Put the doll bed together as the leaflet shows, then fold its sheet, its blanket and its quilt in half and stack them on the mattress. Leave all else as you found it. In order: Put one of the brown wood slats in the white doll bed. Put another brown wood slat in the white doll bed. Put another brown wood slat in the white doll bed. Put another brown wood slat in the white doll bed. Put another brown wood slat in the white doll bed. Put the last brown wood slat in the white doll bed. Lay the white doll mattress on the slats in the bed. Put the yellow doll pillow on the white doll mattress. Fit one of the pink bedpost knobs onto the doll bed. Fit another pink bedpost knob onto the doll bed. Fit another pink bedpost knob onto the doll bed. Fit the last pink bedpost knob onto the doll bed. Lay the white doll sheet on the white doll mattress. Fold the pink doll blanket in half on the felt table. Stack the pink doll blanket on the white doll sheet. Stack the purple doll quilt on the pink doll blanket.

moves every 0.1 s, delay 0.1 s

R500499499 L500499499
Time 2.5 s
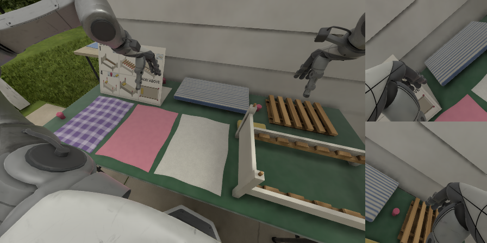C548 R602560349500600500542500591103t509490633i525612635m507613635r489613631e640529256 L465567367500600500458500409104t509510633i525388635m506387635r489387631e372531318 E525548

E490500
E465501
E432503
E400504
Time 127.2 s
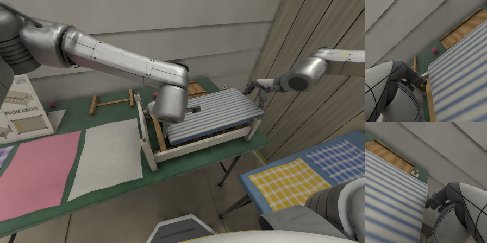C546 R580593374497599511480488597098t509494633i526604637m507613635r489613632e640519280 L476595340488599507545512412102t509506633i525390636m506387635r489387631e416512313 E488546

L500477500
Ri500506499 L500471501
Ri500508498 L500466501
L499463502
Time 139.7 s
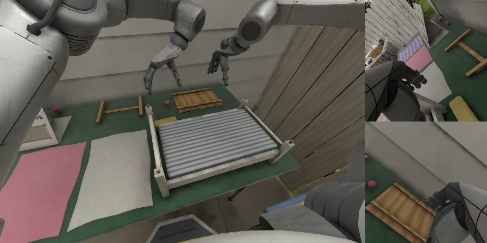C546 R536567384500600500468500595103t509490633i525612635m507613635r489613632e617508311 L480568366505599486595500532104t509510633i525387635m506387635r489387631e452504312 E488546

hold
hold
hold
hold
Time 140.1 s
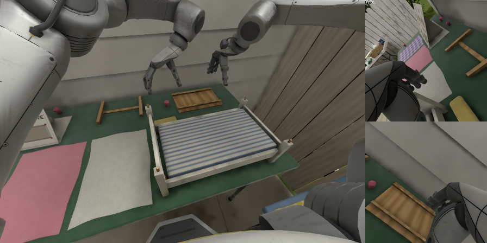C546 R536567385500600500468500595103t509490633i525612635m507613635r489613632e616508312 L480568367505599486595500532104t509510633i525387635m506387635r489387631e452504312 E488546

hold
hold
hold
Li500499500
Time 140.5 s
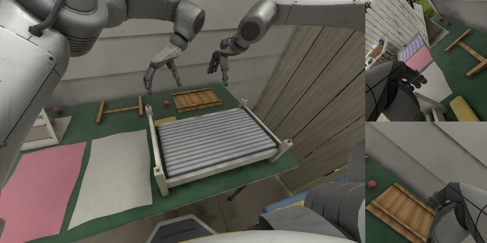C546 R536567385500600500468500595103t509490633i525612635m507613635r489613632e616508312 L480567367505599487595500532104t509510633i525387635m506387635r489387631e452504313 E488546

Lt499505498i500493497m500497498r500499500
Lt498515493i500484491m500489494r500492496
Lt497523487i500476484m500481488r500481488
Lt498523484i500477481m500475481r500475481
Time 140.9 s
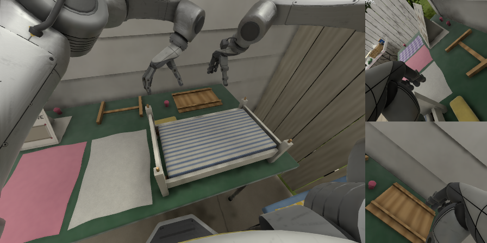C546 R536567385500600500468500595103t509490633i525612635m507613635r489613632e616508312 L480568367505599487595500532104t508516631i525382633m507383633r489384630e452504313 E488546

Li500486486m500484486
Li500493491m500492492r500493492
Lt500502498m500496496r500495495
hold
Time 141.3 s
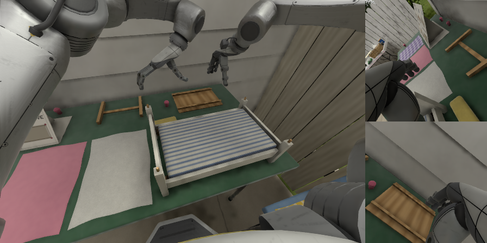C546 R536567385500600500468500595103t509490633i525612635m507613635r489613632e616508312 L480568367505599487595500532104t506538615i525358613m507360615r489361612e452504313 E488546

L499502498t500497502i500504504m500503503r500503503
L498509498t500495503i500505505m500505505r500506505
L496518498t501494504i500505505m500505505r500506505
L495527498t500499500i500501500m500501500r500504503
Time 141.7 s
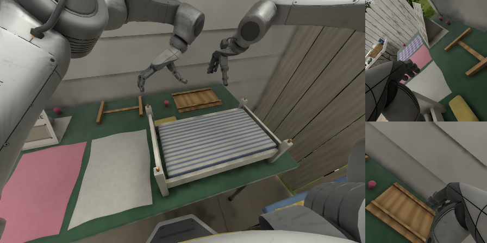C546 R536567385500600500468500595103t509490633i525612635m507613635r489613632e616508312 L479571366505599487595500532104t506535618i525362616m507362617r489363614e452505313 E488546

L495534498t500496503i500503502m500502501r500502502
L494538498t500499500i500502502m500503502
L494539498t500497502i500501501m500501501
L494540497t500501500
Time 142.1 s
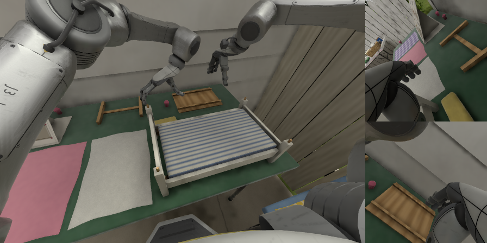C546 R536567385500600500468500595103t509490633i525612635m507613635r489613632e616508312 L477586366505599486595500532104t506532620i525365619m507365619r489365616e449511316 E488546

L494539497t500501499i500501501m500501501
L495536498t500501499
L496532499
L497528499
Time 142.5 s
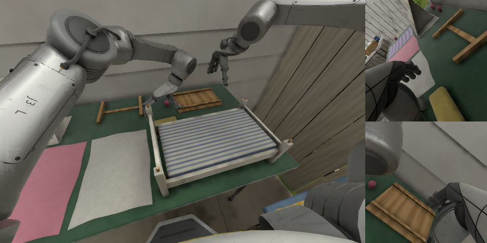C546 R536567385500600500468500595103t509490633i525612635m507613635r489613632e616508312 L475603366505599486595500532104t506532619i525366619m507366620r489365616e447520319 E488546

L498525498e505517503
L499523498
L499521499
L499519499
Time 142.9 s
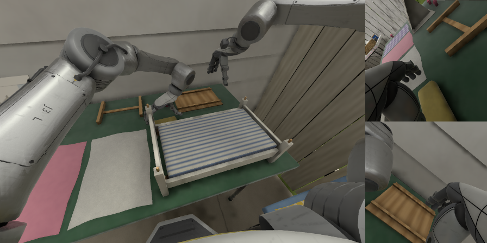C546 R536567385500600500468500595103t509490633i525612635m507613635r489613632e616508312 L475615366505599486595500532104t506532619i525366620m507366620r489365616e448527320 E488546

L500517499
L500512498
L499507498
hold
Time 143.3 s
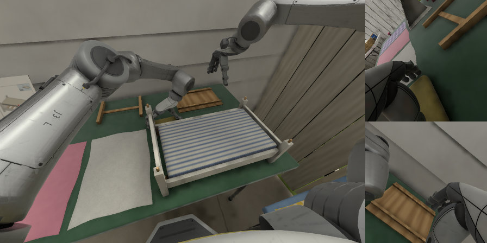C546 R536567385500600500468500595103t509490633i525612635m507613635r489613632e616508312 L475621366505599486595500532104t506532619i525366620m507366620r489365616e449533321 E488546

hold
L499500499
hold
Lt500499503i500502502m500502502r500502502
Lt500494506i500506505m500505505r500506505
Lt501490507i500509507m500508507r500509507
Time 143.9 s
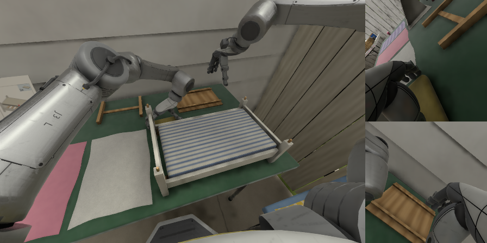C546 R536567385500600500468500595103t509490633i525612635m507613635r489613632e616508312 L475622366505599487595499532104t506532620i525366620m507366621r489366617e449533321 E488546

Li500510508m500510508r500510508
Lt500501500i500510507m500511507r500510507
Lt500503498i500500499m500511507r500511507
Lt499499500i500506502m500500499r500502500
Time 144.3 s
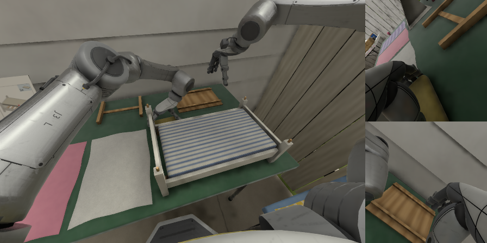C546 R536567385500600500468500595103t509490633i525612635m507613635r489613632e616508312 L475622366505599487595500532104t507528624i525372627m507376630r489376626e449533321 E488546

Lt499494502i500506502r500502500
Lt500493503i500507503
Lt499494503i500509504m500504501r500501500
Lt499493503i500511505m500506502
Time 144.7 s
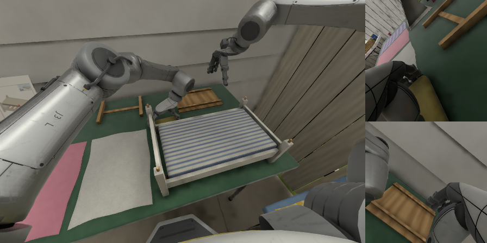C546 R536567385500600500468500595103t509490633i525612635m507613635r489613632e616508312 L475622366504599486595500532104t507525626i525375627m507377629r489378626e450533321 E488546

Lt499492504
Lt498490504i500511505
R500500501 L500499499t498489504
R504501506 L500494499t498488504m500503501
R508503512 L501487499t498489504
R511505518 L501480499t498489505
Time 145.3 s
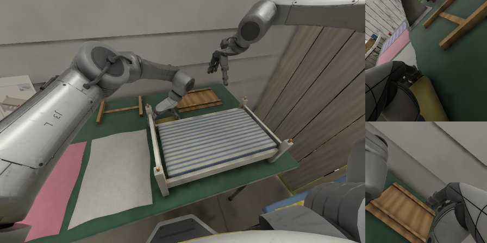C546 R537567386500600500468500595103t509490633i525612635m507613635r489613632e616508312 L475621366504599487595500532104t507525626i526377629m507379630r489379626e449532321 E488546

R513506522 L500474498500502500500t498489504
R515507524 L501469498500504500500t498488504
R516508525 L502466498500506500500t499488504i498509503
R515508525 L502465498500510500500t498488504
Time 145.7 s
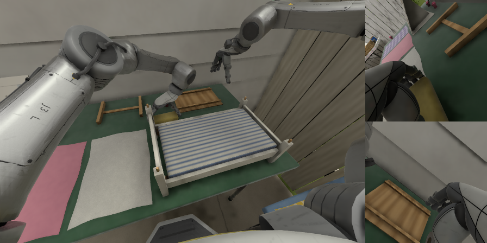C546 R542570394500600500468500595103t509490633i525612635m507613635r489613632e616512314 L475612366504599487595500530104t507526626i526378629m507379631r489379626e448525320 E488546

R512507523 L504466497500512500500t498489504
R506506519 L505471496500513500500t498490504
R500506515 L505477494500514500500t498490504m500503501
R494505511501500499500 L506484493500514500500t498490504e505482493
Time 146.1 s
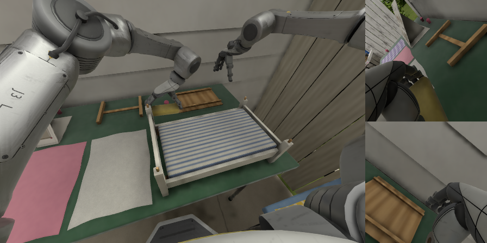C546 R548574406500600499467500595103t509490633i525612635m507613635r489613632e614516318 L477596365502599487599500513104t507525626i525378629m506379631r489379626e448513316 E488546

R490505508 L507490492500514500500t498489504
R489504507 L508493490500514500500t498489504
R488504507 L509495490500514500500t498489504
R488504507 L509496491500514500500t498490504
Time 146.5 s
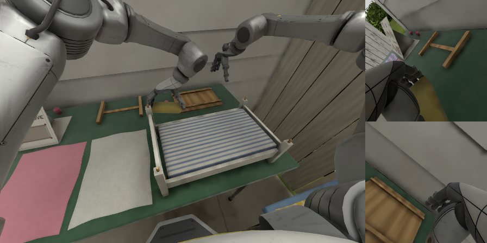C546 R545577411500600500467500595103t509490633i525612635m507613635r489613632e610517322 L480592363499599487600500493104t507525626i525378629m506380631r489379626e449505313 E488546

R488504507e487502510 L508496491500514500500t498490504
R489504507e487502510 L508495490500514500500t498490504i500509503
R488503506 L508495490500514500500t498489504
R488504506 L508496490500514500500t498489504
